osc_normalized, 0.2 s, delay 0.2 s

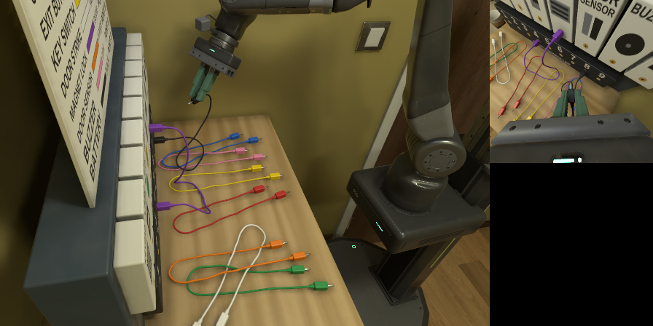R 618 -227 192, 52 29 -81, 57 -82 8, 13. Camera 746 486 643, -26 -69 -68, -96 29 7

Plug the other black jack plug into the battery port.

[0.124, -0.243, 0.017, -0.024, -0.009, -0.391, 1.00]
